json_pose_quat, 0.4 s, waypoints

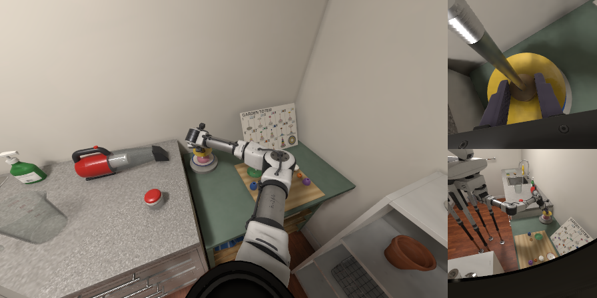R 871 298 143, 63 15 -76, 24 -97 1, 33. Base. Head 14 40. Camera 252 20 690, 74 18 -65, 23 -97 0
{"arm": {"position": [0.871, 0.298, 0.143], "rotation": [0.038, -0.932, -0.114, -0.341], "gripper": 0.033}, "base": [0.000, 0.000, 0.000], "head": [0.236, 0.704]}

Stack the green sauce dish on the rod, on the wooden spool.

{"arm": {"position": [0.867, 0.298, 0.146], "rotation": [0.038, -0.933, -0.113, -0.341], "gripper": 0.048}}
